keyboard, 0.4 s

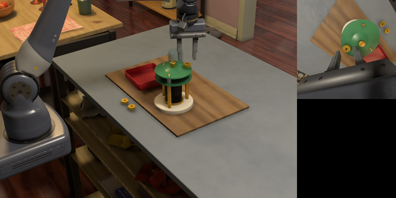R 100 654 1330, 0 100 -1, -100 0 -4, 36. Base. Camera 842, -2 52 85, 100 4 0

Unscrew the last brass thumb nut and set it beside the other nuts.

> f2 s1
